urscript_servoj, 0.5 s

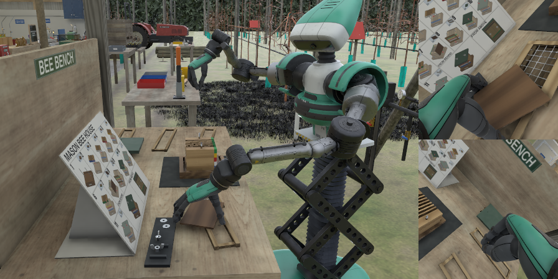R joints 84 65 -48 118 71 -95 45, 480 -253 280, 1 0 -100, 100 0 1, 0, tips 15 42 124, 22 52 126, 4 50 125, -12 51 122, -28 53 109. L joints 69 46 -57 52 92 -58 -38, 650 362 18, -1 -4 -100, -85 53 -1, 96, tips 14 16 122, 21 -108 123, 4 -108 124, -13 -109 120, -28 -107 101. Torso joints 263. Base. Camera 912 1262 547, -29 -91 -30, -95 30 0
servoj([1.4578, 1.1393, -0.8341, 2.0592, 1.2438, -1.6515, 0.7805]) # right
rq_move(255) # right
set_thumb([0.015, 0.042, 0.124]) # right
set_index([0.022, 0.052, 0.126]) # right
set_middle([0.004, 0.050, 0.125]) # right
set_ring([-0.012, 0.051, 0.122]) # right
set_little([-0.028, 0.053, 0.109]) # right
servoj([1.2004, 0.8043, -0.9970, 0.9028, 1.6056, -1.0066, -0.6613]) # left
rq_move(0) # left
set_thumb([0.014, 0.016, 0.122]) # left
set_index([0.021, -0.108, 0.123]) # left
set_middle([0.004, -0.108, 0.124]) # left
set_ring([-0.013, -0.109, 0.120]) # left
set_little([-0.028, -0.107, 0.101]) # left
set_torso([0.263])
set_base([0.000, 0.000, 0.0000])

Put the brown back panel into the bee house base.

servoj([1.4585, 1.1374, -0.8347, 2.0566, 1.2431, -1.6519, 0.7795]) # right
set_thumb([0.016, 0.046, 0.123]) # right
set_index([0.021, 0.048, 0.125]) # right
servoj([1.1921, 0.8053, -0.9938, 0.9021, 1.6107, -0.9976, -0.6680]) # left
rq_move(41) # left
set_thumb([0.015, 0.009, 0.124]) # left
set_index([0.021, -0.099, 0.125]) # left
set_middle([0.005, -0.099, 0.125]) # left
set_ring([-0.013, -0.093, 0.121]) # left
set_little([-0.027, -0.097, 0.106]) # left
set_base([0.000, 0.000, 0.0003])
